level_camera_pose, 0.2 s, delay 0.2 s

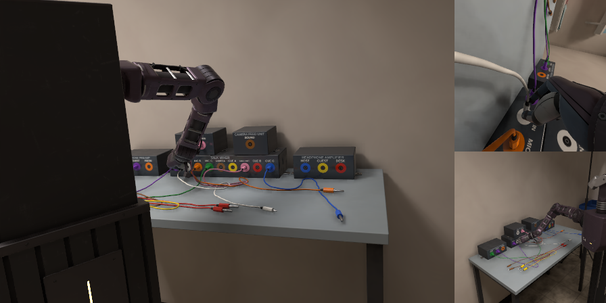R -194 320 1389, 29 53 80, -94 0 34, 2, tips 10 28 105, 13 48 106, 6 37 58, -8 34 51, -18 33 46. Base. Camera 363, -2 19 98, 100 8 0
R451580597529553580406500534002t500500500i500500500m500500500r500500500l500500500 B500500500

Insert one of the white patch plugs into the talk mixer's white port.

R452580598529553580406500534000t501506498i501494498l500500501
